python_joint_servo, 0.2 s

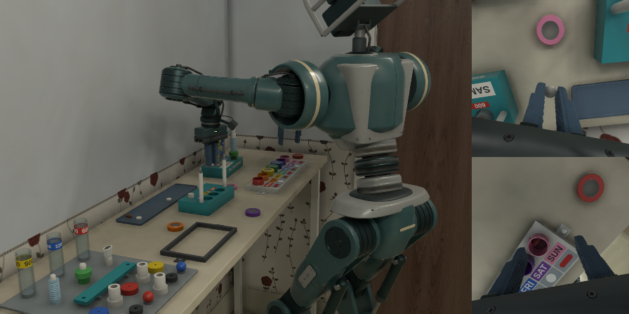R joints 101 35 -116 91 -86 68 63, 517 -178 92, 9 -1 -100, -15 -99 0, 64. L joints 98 43 -112 100 -87 73 -113, 469 206 86, 0 1 -100, -21 98 1, 15. Torso joints 379. Base. Camera -983 1131 557, 79 -56 -26, -58 -81 -1
right.servo_j([1.761, 0.605, -2.019, 1.591, -1.494, 1.189, 1.107])
right.gripper.move(0.064)
left.servo_j([1.710, 0.756, -1.949, 1.741, -1.521, 1.279, -1.971])
left.gripper.move(0.015)
torso.move(0.379)
base.move(0.000, 0.000, 0.000)

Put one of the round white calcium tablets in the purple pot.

right.servo_j([1.686, 0.640, -1.991, 1.391, -1.421, 1.220, 0.539])
left.servo_j([1.684, 0.597, -1.907, 1.690, -1.509, 1.291, -2.027])
left.gripper.move(0.012)
